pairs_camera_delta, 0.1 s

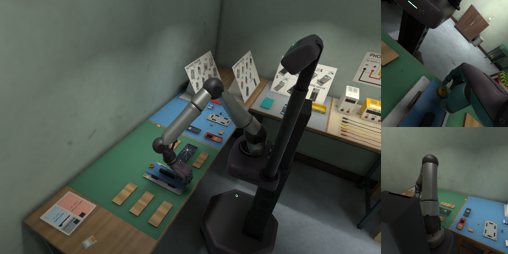R -34 266 1219, -5 79 62, 93 25 -26, 20, tips 15 22 125, 15 71 126, 7 44 74, -10 40 66, -21 39 59. Base. Camera 1012, 5 -78 -62

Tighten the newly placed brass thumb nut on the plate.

position x=+0 y=+1 z=+0 rotation rx=+0.0 ry=+0.1 rz=+0.0 thumb thumb_x=+0 thumb_y=+0 thumb_z=+0 index index_x=+0 index_y=+0 index_z=+0 middle middle_x=+0 middle_y=+0 middle_z=+0 ring ring_x=+0 ring_y=+0 ring_z=+0 little little_x=+0 little_y=+0 little_z=+0 | base forward=+0 left=+0 turn_left=+0.0
